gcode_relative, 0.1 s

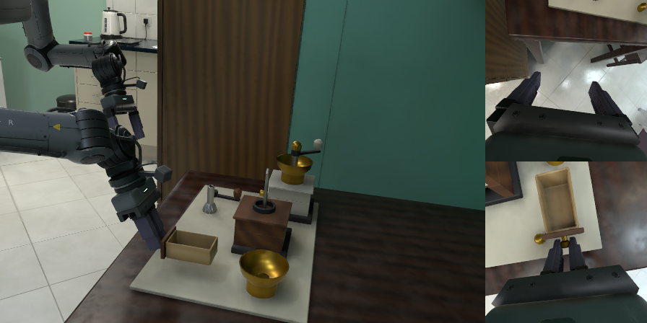R 438 -305 817, 42 -14 -90, -31 -95 0, 16. L 314 148 885, 34 -33 -88, -45 -88 15, 94. Camera 508 -1046 1281, 11 93 -36, 99 -9 8

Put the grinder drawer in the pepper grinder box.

T1 G91 G1 X2.2 Y21.1 Z0.0 A0.0 B0.0 C0.0 S0.5
T2 G91 G1 X0.1 Y0.0 Z0.0
